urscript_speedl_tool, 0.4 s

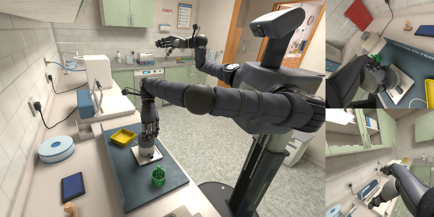R 3 86 926, -79 51 -33, -57 -42 71, 96, tips 15 -12 123, 21 106 124, 4 106 125, -13 107 122, -28 104 102. L -61 415 552, 0 100 0, -16 0 99, 49, tips 15 -15 124, 21 -79 125, 4 -79 126, -12 -79 122, -28 -81 110. Camera 550, 2 46 89, 100 -4 0

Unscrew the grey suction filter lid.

speedl(in_tool([0.000, 0.000, 0.000, 0.00, 0.00, 0.00]), a=5) # right
rq_move(0) # right
set_thumb([0.000, 0.000, 0.000]) # right
set_index([0.000, 0.000, 0.000]) # right
set_middle([0.000, 0.000, 0.000]) # right
set_ring([0.000, 0.000, 0.000]) # right
set_little([0.000, 0.000, 0.000]) # right
speedl(in_tool([0.000, 0.002, 0.000, 0.00, 0.00, 1.78]), a=5) # left
rq_move(126) # left
set_thumb([0.000, 0.000, 0.000]) # left
set_index([0.000, 0.000, 0.000]) # left
set_middle([0.000, 0.000, 0.000]) # left
set_ring([0.000, 0.000, 0.000]) # left
set_little([0.000, 0.000, 0.000]) # left
